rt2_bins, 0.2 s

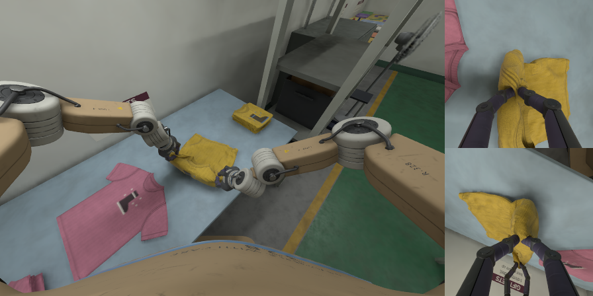R 384 14 115, 49 38 -78, -83 47 -29, 0, tips 0 -6 147, 0 10 148. L 498 222 115, 33 2 -94, 84 -47 29, 0, tips 0 5 146, 0 -11 148. Base. Head 0 52. Camera 92 1 685, 61 0 -79, 0 -100 0

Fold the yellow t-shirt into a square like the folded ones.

0 115 135 113 128 126 130 255 128 128 128 128 128 128 115 136 113 127 127 128 254 128 128 128 128 128 128 128 128 128 128 128
